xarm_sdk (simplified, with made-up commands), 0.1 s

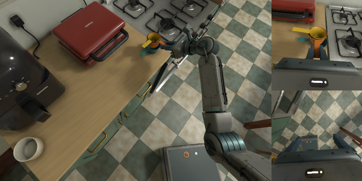R 725 -240 174, 0 0 -100, 0 -100 0, 110. L 761 351 100, 57 56 -60, 70 -71 0, 17. Camera 325 568 636, 36 -9 -93, -9 -99 7
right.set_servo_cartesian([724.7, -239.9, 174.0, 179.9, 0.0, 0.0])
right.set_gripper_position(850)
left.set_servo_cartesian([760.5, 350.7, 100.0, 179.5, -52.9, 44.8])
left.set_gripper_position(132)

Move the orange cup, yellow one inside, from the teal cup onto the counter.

right.set_servo_cartesian([724.8, -240.0, 173.8, 179.9, 0.0, 0.0])
left.set_servo_cartesian([755.4, 355.6, 100.3, 179.6, -53.1, 44.8])
left.set_gripper_position(0)
